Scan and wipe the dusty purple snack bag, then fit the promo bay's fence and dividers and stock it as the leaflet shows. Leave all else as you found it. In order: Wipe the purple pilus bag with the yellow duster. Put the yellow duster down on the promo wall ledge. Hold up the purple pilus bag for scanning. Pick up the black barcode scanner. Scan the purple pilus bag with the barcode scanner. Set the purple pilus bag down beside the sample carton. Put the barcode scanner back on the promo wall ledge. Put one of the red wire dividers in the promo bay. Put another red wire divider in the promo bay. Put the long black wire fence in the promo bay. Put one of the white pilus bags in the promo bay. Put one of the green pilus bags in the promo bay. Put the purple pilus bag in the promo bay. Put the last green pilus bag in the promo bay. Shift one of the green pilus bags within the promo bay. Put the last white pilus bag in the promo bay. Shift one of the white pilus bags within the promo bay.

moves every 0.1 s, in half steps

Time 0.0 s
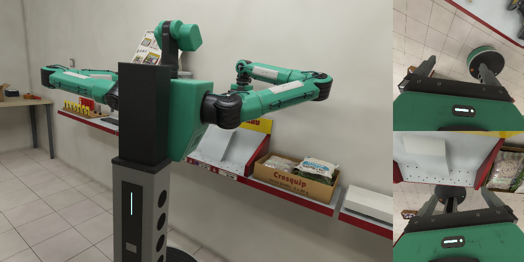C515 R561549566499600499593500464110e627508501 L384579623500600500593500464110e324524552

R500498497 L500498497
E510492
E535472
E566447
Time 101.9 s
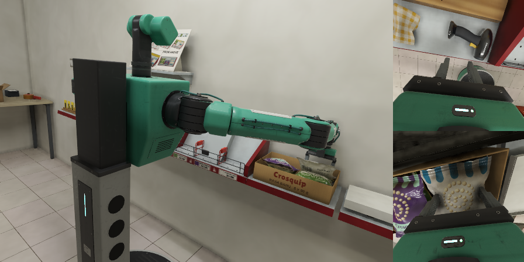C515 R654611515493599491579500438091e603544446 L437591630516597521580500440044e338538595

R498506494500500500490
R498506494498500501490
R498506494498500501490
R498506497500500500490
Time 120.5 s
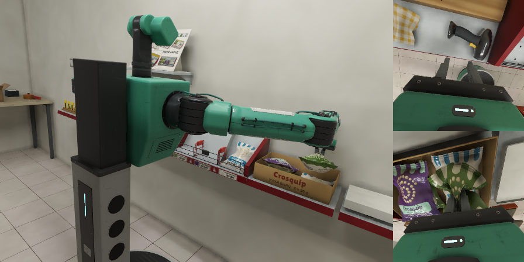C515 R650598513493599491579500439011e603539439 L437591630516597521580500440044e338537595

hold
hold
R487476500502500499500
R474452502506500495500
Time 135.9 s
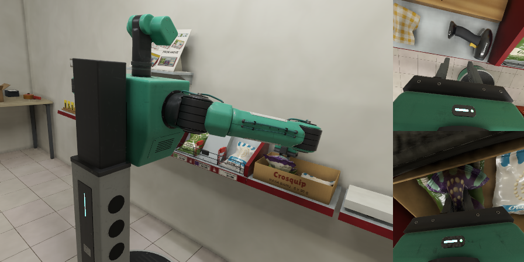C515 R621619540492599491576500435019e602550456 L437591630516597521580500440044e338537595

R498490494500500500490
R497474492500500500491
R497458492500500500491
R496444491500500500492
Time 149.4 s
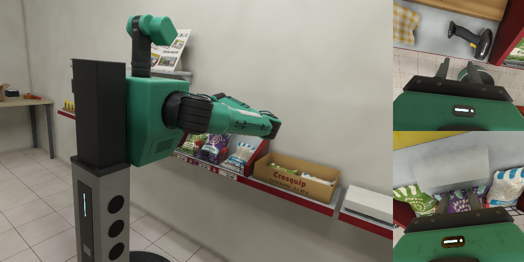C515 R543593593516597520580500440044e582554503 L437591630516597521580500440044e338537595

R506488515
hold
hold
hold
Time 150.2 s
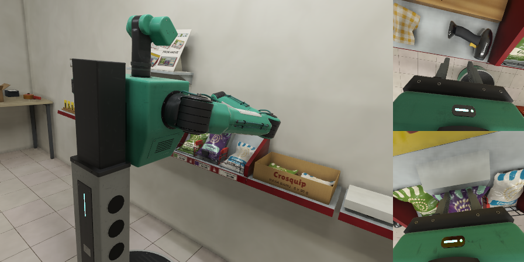C515 R543592594516597521580500440044e581553504 L437591630516597521580500440044e338537595

hold
hold
hold
hold
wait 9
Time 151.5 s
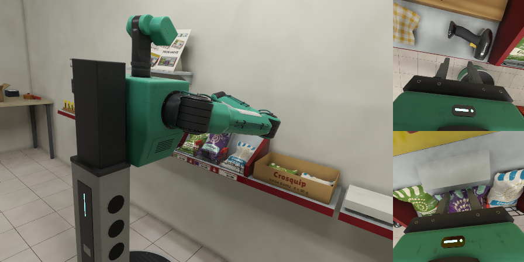C515 R543592594515597521580500440044e581553504 L437591630516597521580500440044e338537595

hold
hold
hold
hold
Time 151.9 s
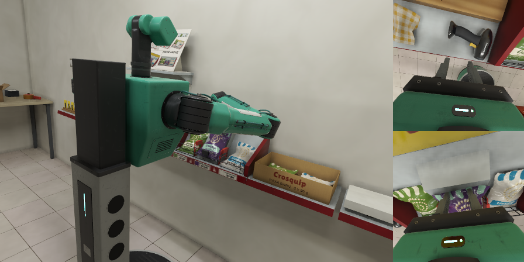C515 R543592594515597521580500440044e581553504 L437591630516597521580500440044e338537595

hold
hold
hold
hold
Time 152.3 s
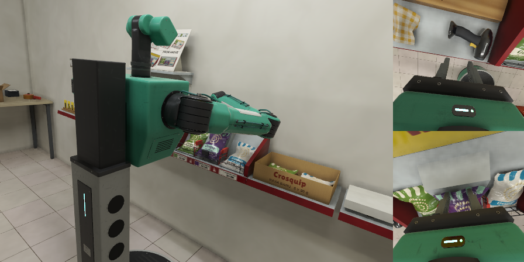C515 R543592595516596521580500440045e581553504 L436591630516597521580500440044e338537595

hold
R505502504502500499497
R505500504502500499490
hold
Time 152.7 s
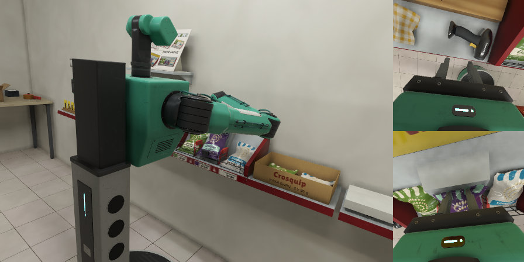C515 R543592595516597521580499440035e581553504 L437591630516597521580500440044e338537595

R507502502502500499509
hold
hold
R504504502
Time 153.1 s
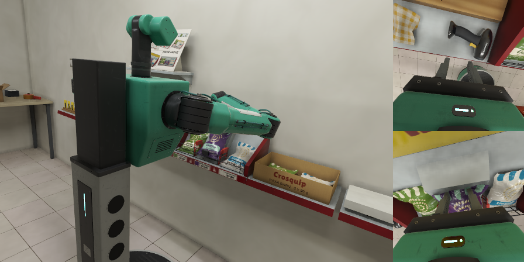C515 R543592595516597521580500440044e581553504 L437591630516597521580500440044e338537595

hold
hold
hold
hold
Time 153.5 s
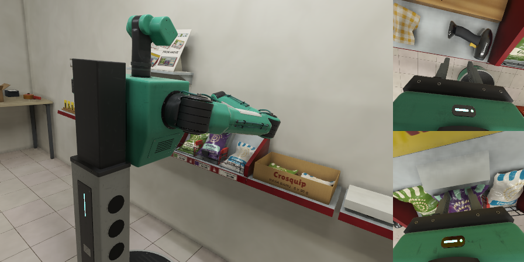C515 R543592595516597521580500440044e581553504 L437591630516597521580500440044e338537595

R508494507502500499500
R510488513
R509484516
R511486514
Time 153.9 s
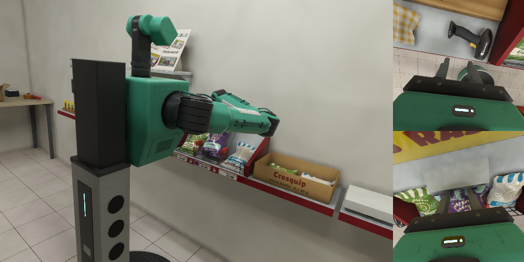C515 R544589597516597521580500440044e581552506 L437591630516597521580500440044e338537595

R510492510
R508496504
R502492496
R496482488
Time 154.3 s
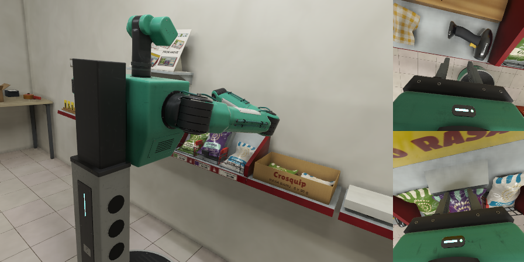C515 R544587597516597521580500440044e581551506 L437591630516597521580500440044e338537595

R493466480
R494452475
R498446474e510472493
R500452477
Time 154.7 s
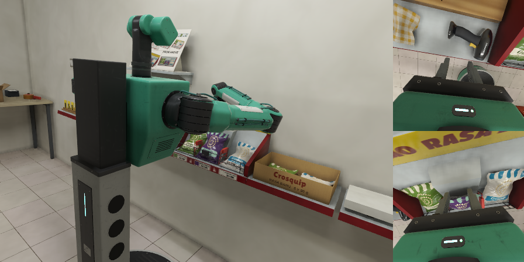C515 R543579593516596522580500440044e582547505 L437591630516597521580500440044e338537595

R503470488
hold
hold
hold
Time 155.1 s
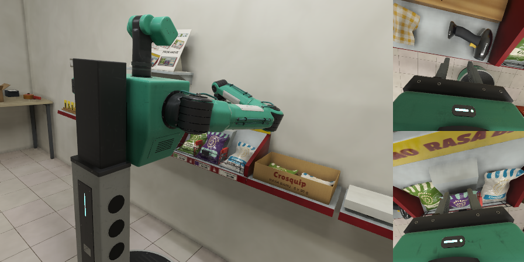C515 R543576592516596521580500440044e583545504 L437591630516597521580500440044e338537595

hold
hold
hold
R517506482498500501500
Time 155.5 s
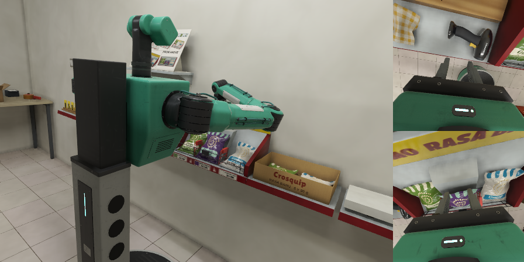C515 R543576592516596521580500440044e583545504 L437591630516597521580500440044e338537595

R536514468497500502500
R558522451494500505500
R573526438492500506500 L505496496
R580524430490500507500e541510424 L522490493
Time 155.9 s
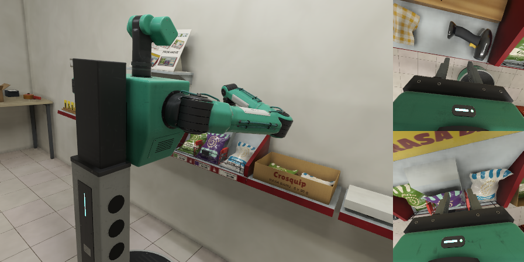C515 R556581581513598516580500440044e590548493 L437591630516597521580500440044e338537595

R579516429490500507500 L544484489
R579508426490500507500 L569478486
R580504423490500507500 L588474481
R581500422490500507500 L600472480502500499500
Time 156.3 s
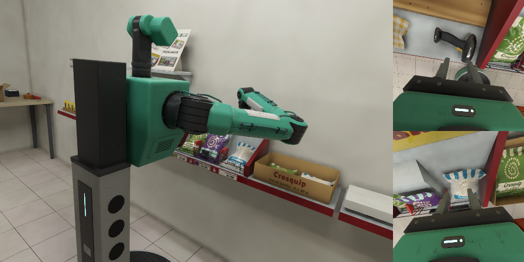C515 R573583566507599510580500440044e597549476 L453587627516597521580500440044e350538604

R580500423490500507500 L603476481
R577498423490500507500e517494430 L604482482
R575498424490500507500e514490432 L602486483
R578500424490500507500e511492434 L604492485502500499500
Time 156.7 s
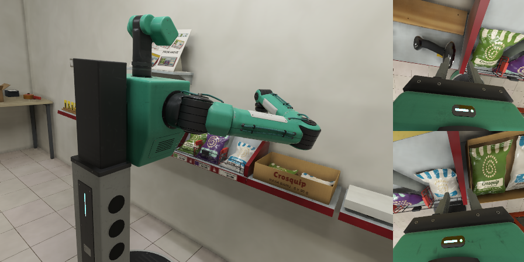C515 R590583550502600503580500441044e601548460 L476583624516596521580500440044e371538614

R579504426489500506500e507496440 L604498485
R581514432488500507500e504496449 L602506486
R584524442489502508540 L599516486502500499500
R582540459490502507540 L588538487
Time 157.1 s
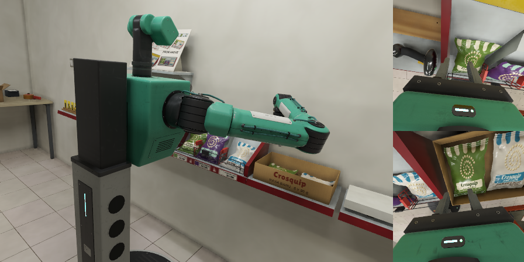C515 R606586538497600496580500440045e602547448 L495585621516596522580500440044e394539619

R577552470489500506540 L576556488e577522503
R560548480492500503540 L554556492
R540532490496500501526 L534540495
R518514494497500500500 L512520496
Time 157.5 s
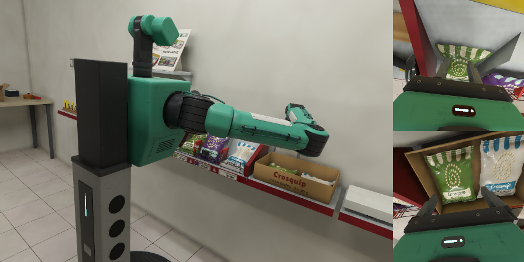C515 R620596533493599490580500440110e602550448 L509596619516596522580500440044e406543619

L502506499
R497498500
hold
L497498500
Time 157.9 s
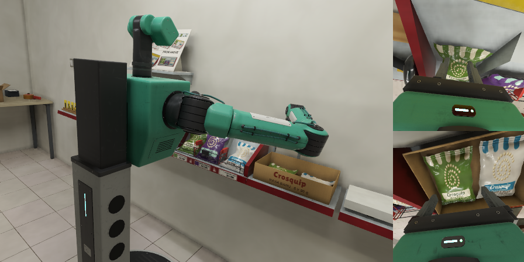C515 R620597533493599490580500440110e602550448 L509597620516596522580500440044e407543619

hold
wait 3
R496496501 L496498501
hold
R496496501
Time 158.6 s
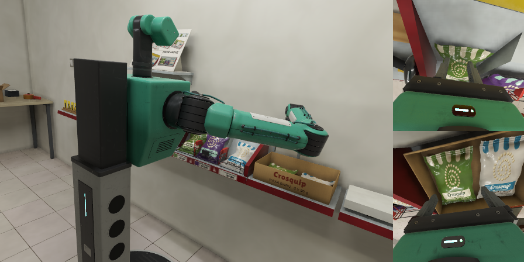C515 R620596533493599490580500440110e602550448 L508597620516596522580500440044e407543619

hold
hold
R500514503500498500500 L500514500
R501536504 L504528502
R503560508500496500500 L508532507
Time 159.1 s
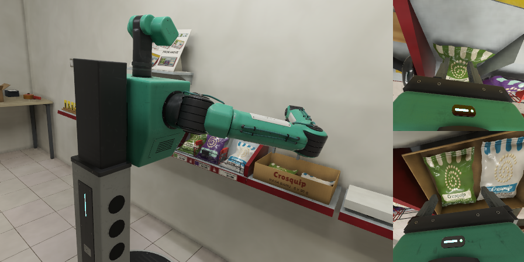C515 R620600534493599490581500441110e602552449 L509600620516596523580500440044e407545619

R506572511503496500500 L511524512
R503568508503496500500e495522514 L511518514
R501558504500498500500 L511512514
R500548503 L509498516
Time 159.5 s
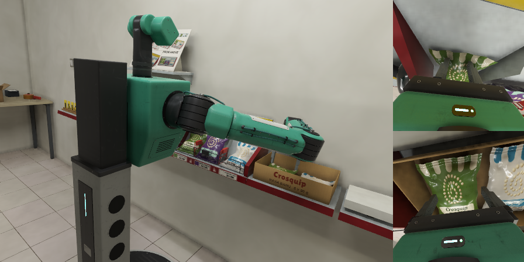C515 R621615536492599490582501443110e601556451 L512604623516596522580500440044e409547618

R498548501 L509488516
R498542501 L510480517
R497534500 L510476517
R499522498 L509476518
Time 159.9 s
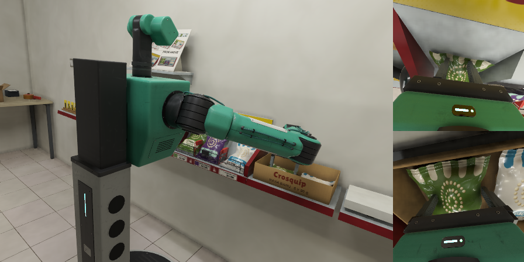C515 R621623536492599490582501443110e600560452 L513601626516596522580500440044e411546618

R499510498500500500490 L508478517
R494506502499500498490 L509476516
R489504506499500498490 L510476517
R486504508499500498490 L510476517
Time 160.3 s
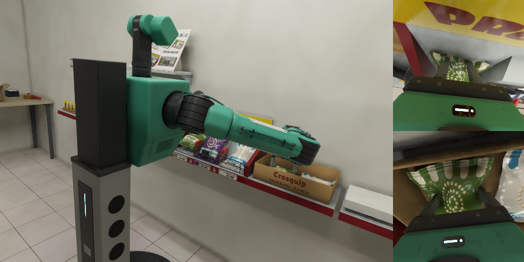C515 R620624537492599491582501443095e600561452 L515596629516596522580500440044e413544618

R486504508499500498490 L509474516e510484500
R483504508499500498490 L509476516e510482500
R483504508499500498490 L508478514
R484506509499500498490 L507486510
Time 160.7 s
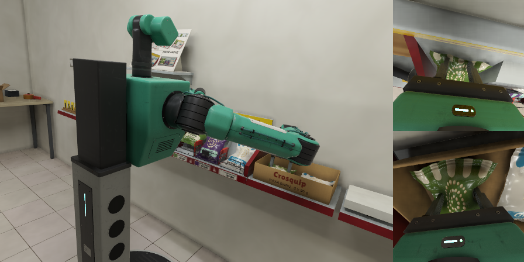C515 R618624538492599491582501443077e600561453 L517592631516596522580500440044e415541618

R483504510499500498490
R483504510499500498490 L500498503
R484506509499500498490
R488506507499500498490
